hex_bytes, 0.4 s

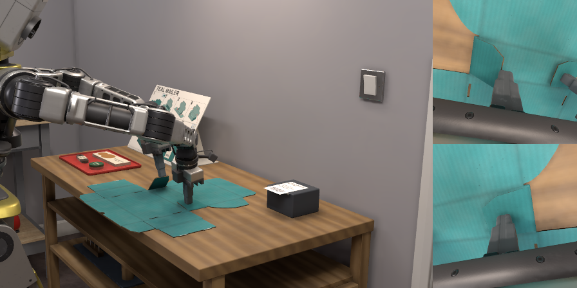R -80 601 1791, 3 98 21, 58 15 -80, 0. L -173 552 1916, 21 98 -4, 58 -15 -80, 0. Base. Camera 1423, 0 23 97, 100 -1 0

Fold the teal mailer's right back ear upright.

800805802800800800FFF43F70A70689290B83FFFF800800800
